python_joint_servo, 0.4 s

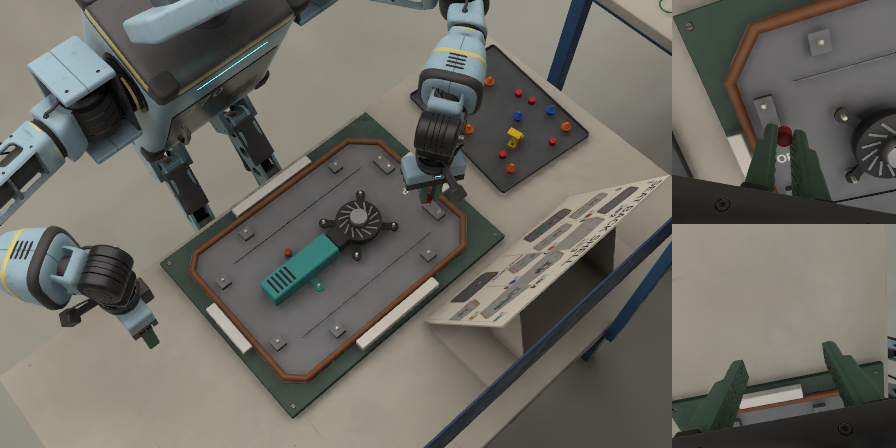R joints 120 83 -85 119 -85 98 -52, 393 -422 136, 0 0 -100, -100 2 0, 70. L joints 124 33 -101 94 97 -83 30, 533 158 89, 0 0 -100, -50 -87 0, 14. Torso joints 418. Base. Camera 1037 -492 1438, -38 31 -87, 67 74 -3
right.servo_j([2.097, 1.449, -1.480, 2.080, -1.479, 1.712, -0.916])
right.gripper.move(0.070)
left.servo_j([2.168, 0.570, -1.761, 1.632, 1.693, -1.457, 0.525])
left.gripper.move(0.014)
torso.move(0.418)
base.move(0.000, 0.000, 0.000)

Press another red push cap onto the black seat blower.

right.servo_j([2.099, 1.449, -1.478, 2.080, -1.477, 1.714, -0.916])
left.servo_j([2.175, 0.340, -1.764, 1.568, 1.725, -1.428, 0.816])
left.gripper.move(0.000)
